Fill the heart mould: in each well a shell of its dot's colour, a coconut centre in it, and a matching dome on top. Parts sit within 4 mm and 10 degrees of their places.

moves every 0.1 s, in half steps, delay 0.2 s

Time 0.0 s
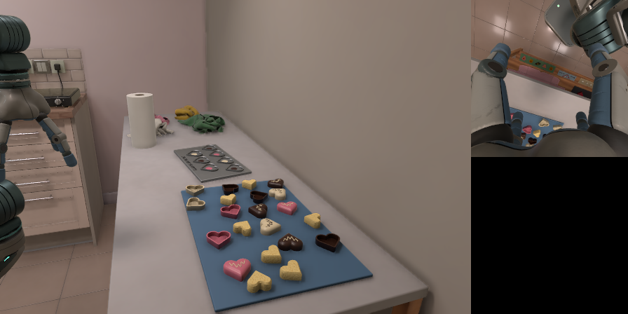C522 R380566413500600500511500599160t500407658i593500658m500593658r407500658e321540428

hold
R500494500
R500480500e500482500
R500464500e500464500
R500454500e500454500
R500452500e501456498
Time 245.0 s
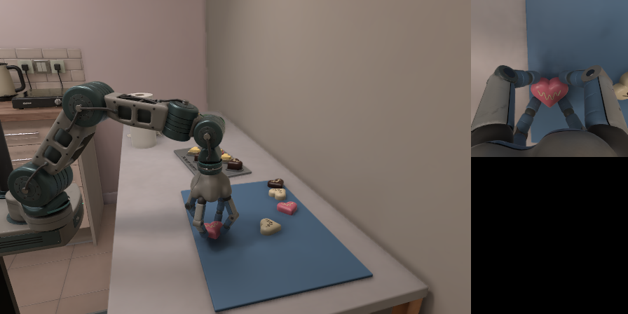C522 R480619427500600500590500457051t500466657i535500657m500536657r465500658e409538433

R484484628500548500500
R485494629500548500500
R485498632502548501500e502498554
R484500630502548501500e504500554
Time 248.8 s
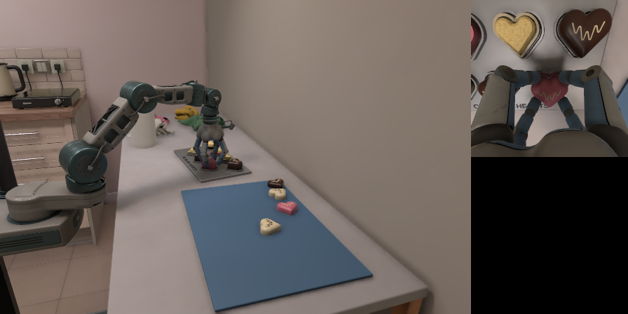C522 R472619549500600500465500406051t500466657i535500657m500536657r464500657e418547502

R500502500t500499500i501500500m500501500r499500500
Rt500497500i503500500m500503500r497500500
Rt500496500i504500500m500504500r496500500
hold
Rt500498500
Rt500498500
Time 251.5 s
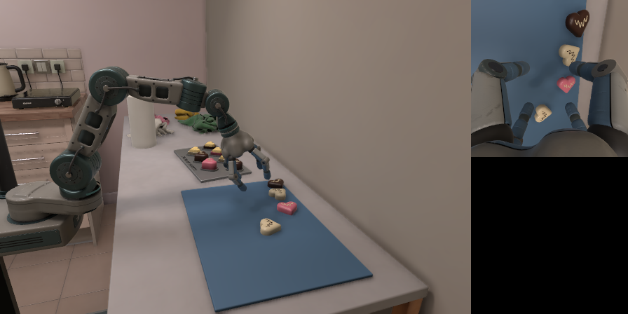C522 R511604473543590509577469445096t500443657i557500658m500557658r443500658e412533461

R532524407509456486500
R522534427508466491500
R513540456505480494500
R506532481503490497500
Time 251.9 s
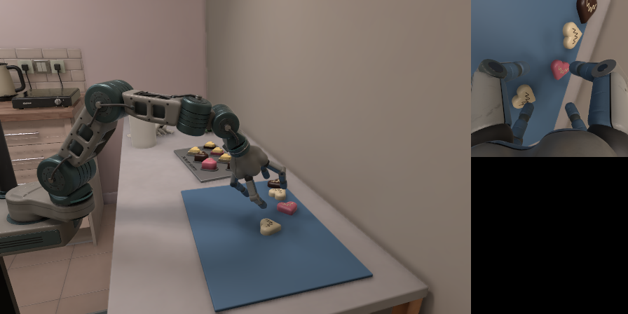C522 R519606452546584529588461472096t500443657i557500658m500557658r443500658e420541440

R502516494
hold
hold
hold
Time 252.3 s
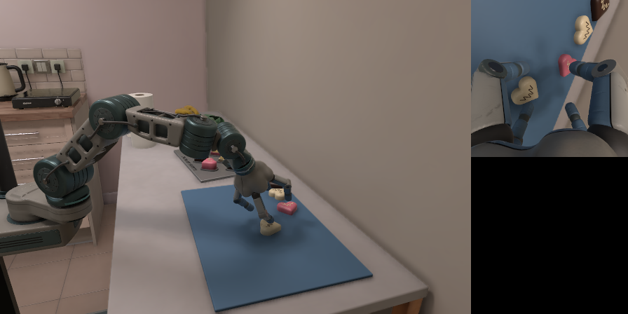C522 R520612446545582535589459481096t500443657i557500658m500557658r443500658e424547433

R511504496
R523510491
R530520489
R526530491501500498500
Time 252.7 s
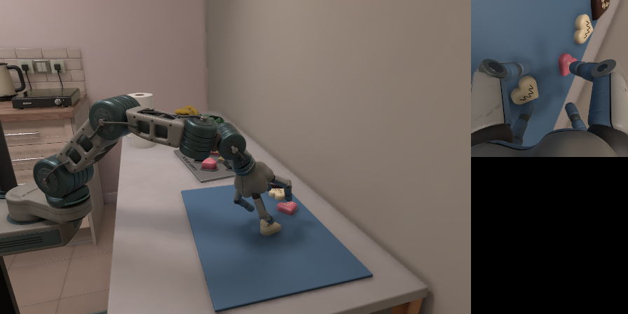C522 R521612446545582535589459480096t500443657i557500658m500557658r443500658e425548432

R515530494
R507526498
R500516500500500500500
hold
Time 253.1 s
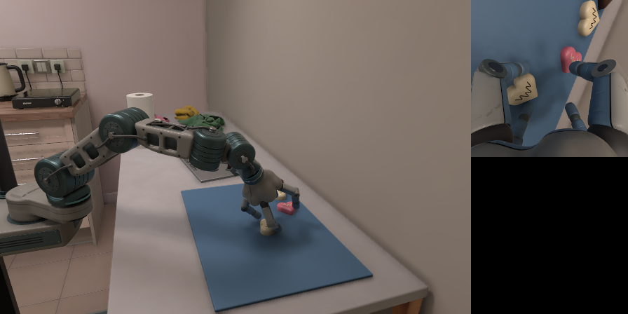C522 R526617444545582536589459480096t500443657i557500658m500557658r443500658e430554431

hold
Rt500501500i498500500m500498500r502500500
Rt500505500i493500499m500493499r507500499
R502502501
R502502501t500505499i493500499m500493499r507500499
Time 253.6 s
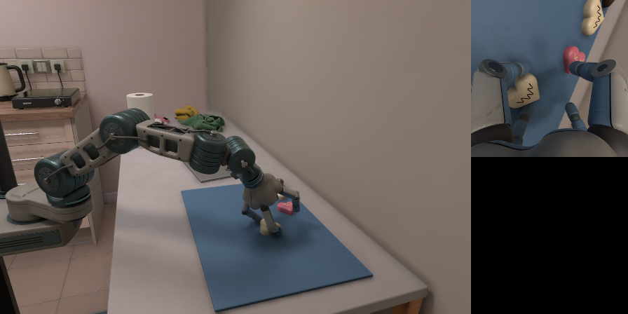C522 R526619444545582536589459480094t500443657i556500657m500557658r444500658e430555431

Rt500505500i494500500m500494500r507500500
R500502500t500505500i495500500m500495500
Rt500505500i496500500m500496500r506500500
R500502500i497500500m500497500
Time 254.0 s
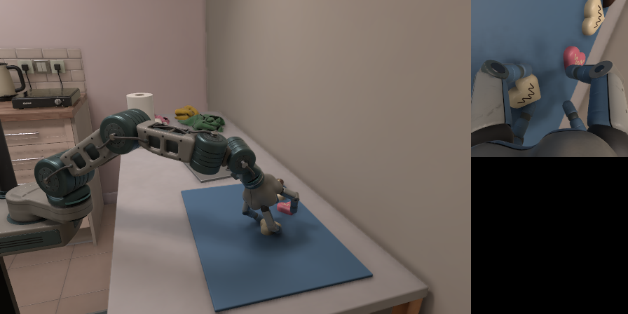C522 R526620444545582536589459480081t500448657i548500657m500548657r449500657e430555431

hold
R500502500t500503500i501500500m500501500r504500499
Rt500502500i502500500m500502500r503500500
Ri503500500m500503500r502500500
Rt500501500i503500500m500503500
hold
Rt500504500i498500500m500498500r506500499
Ri497500500m500497500r507500499
R499490502
R499468502500502500500t500504499i498500500m500498500
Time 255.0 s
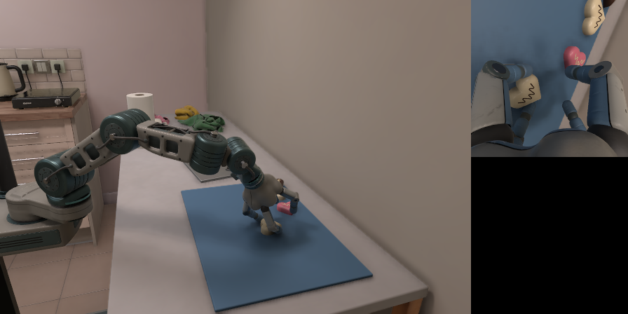C522 R526620444545582535589459480080t500449657i548500657m500548657r449500657e430555431

R491446514500512500500
R477436533500528500500
R462442554500544500500
R450460565500558500500
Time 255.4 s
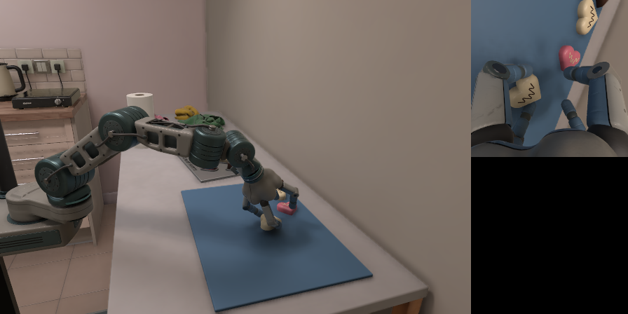C522 R526614445546582534589460477077t500449657i545500657m500545657r449500657e428552432

R443478570499566502500
R441490570499568502500
R441496570497568500500
R439500569497568500500
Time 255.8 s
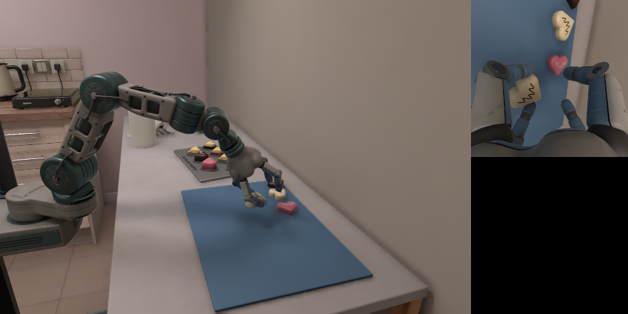C522 R517606457556582515574460445077t500449657i545500657m500545657r449500657e411533450

R438500570499568502500e468490588
R436500572499568502500
R438500570499566502500
R442504566499560502500
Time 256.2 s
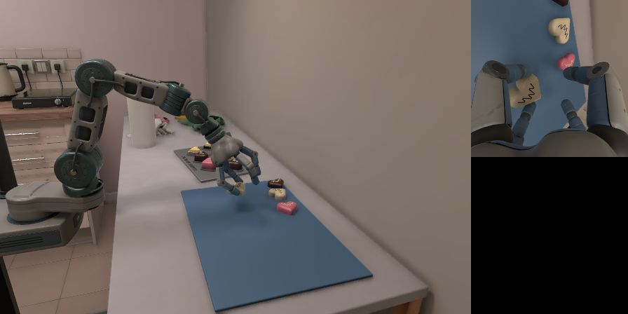C522 R504605470556582488540460418077t500449657i545500657m500545657r449500657e400528469

R451512555499550502500
R466520537499536502500
R482520521499522502500
R492512509499510502500
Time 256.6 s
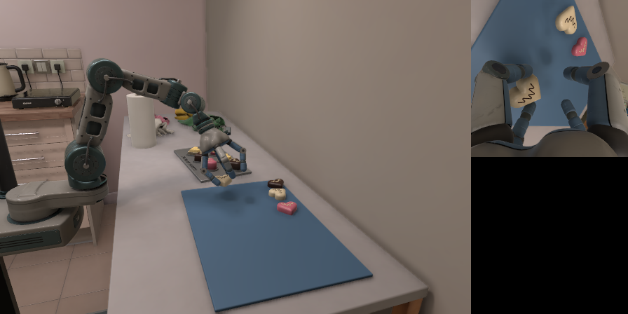C522 R492606483546582466503460408077t500449657i545500657m500545657r449500657e400529486

hold
hold
R502512501
R502524501500498500500
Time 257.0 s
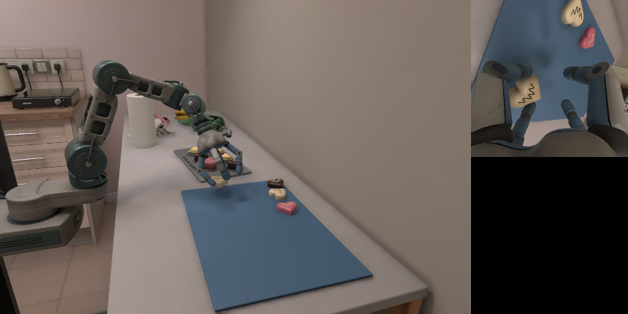C522 R489609485542582461494459409077t500449657i545500657m500545657r449500657e402530491

R500534500
R500538500500498500500
R500534500
R500528500
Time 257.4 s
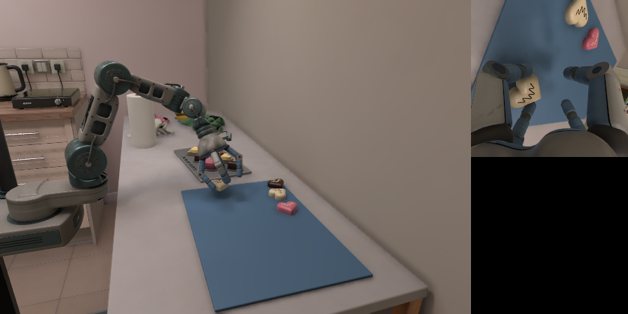C522 R489613485542582461495459409077t500449657i545500657m500545657r449500657e403531491

R500518500
R500514500
R500508500
Rr506501499
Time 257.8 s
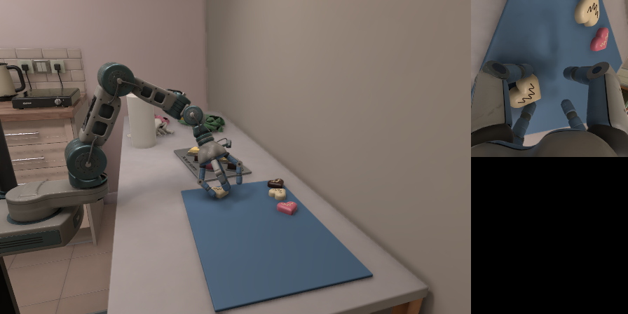C522 R489619485542582461495459409077t500449657i545500657m500545657r449500657e405532492

Rr506501499
Rr506501499
Rr507501499
Rt500502500r503501500
R501500498t500501500r499500500
R503498497t500498500i502500500m500502500r498500500
Rt500496500i505500500m500505500r496500500
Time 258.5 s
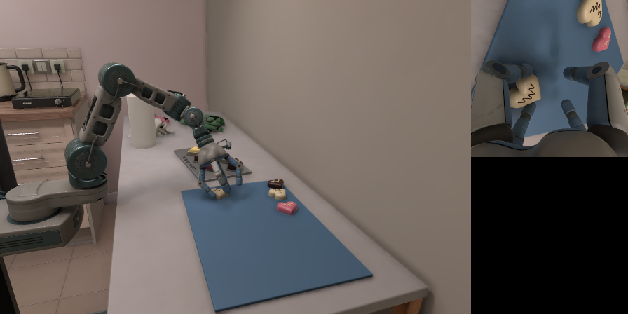C522 R489620485543582461496459409077t500449657i545500657m500545657r449500657e405532492

R500498497t500492500i511500500m500511500r493500500
R500496500t500492500i511500500m500510500r493500500
Rt500497500i508500501r497500500
Rm500504500
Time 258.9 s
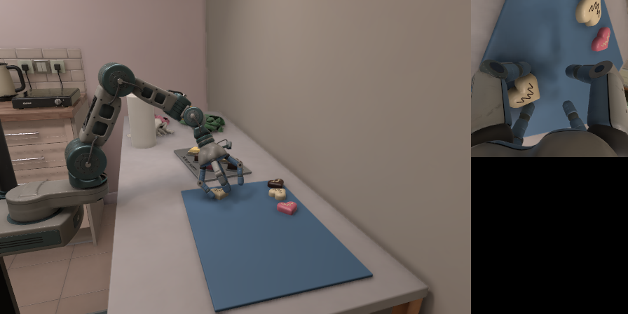C522 R490619485543582461496459409090t500443657i551500657m500552657r444500657e405532492

Rt500502500r501500500
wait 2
R500478500500496500500
R500458500500490500500
R500450503502474501500
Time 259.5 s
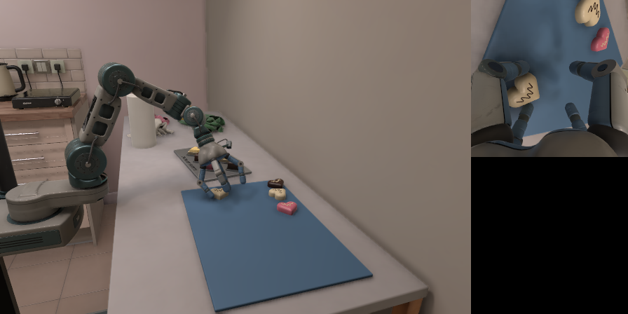C522 R490619485543582461496459409096t500442657i557500658m500557657r442500657e405532492

R502456504503458503500t500495500i506500500m500506501r495500500
R503466505502444504500
R504476508502436504500
R504486511502434504500i502500500m500502500
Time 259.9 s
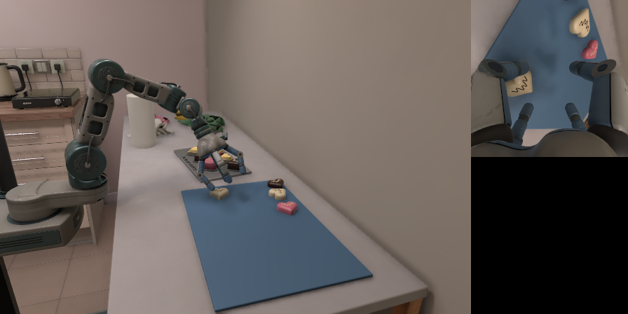C522 R490610486548582470512460409098t500441657i558500658m500558657r441500657e398528486

R501490511502434504500
R498494512502432504500
R495496512500432506500
R497500510500434506500
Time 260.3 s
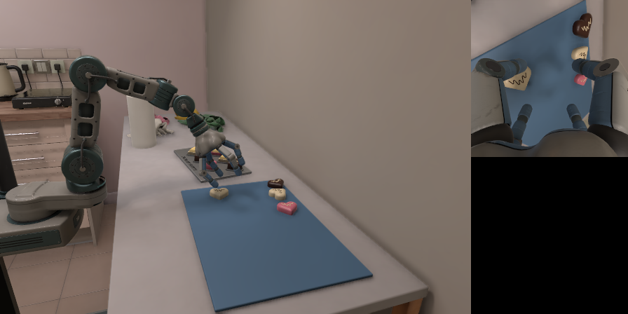C522 R491607489554584494553461424106t500437657i563500658m500563658r437500657e392526473

R495500512500434506500
R492502512500432506500
R491502511500432506500
R489504509499432504500
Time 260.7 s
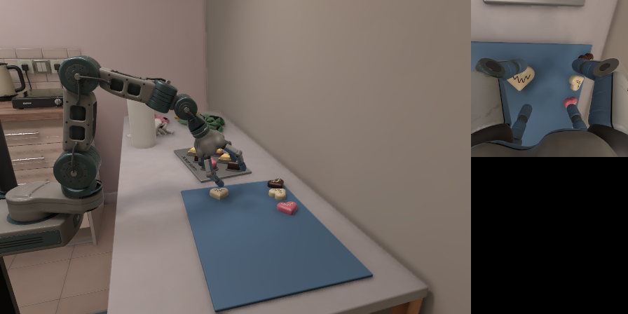C522 R489606492548586519583463458107t500437657i563500658m500563658r437500657e393526464

R488504508499434504500
R485506508497434503500
R484508507497432503500
R482510506497432503500
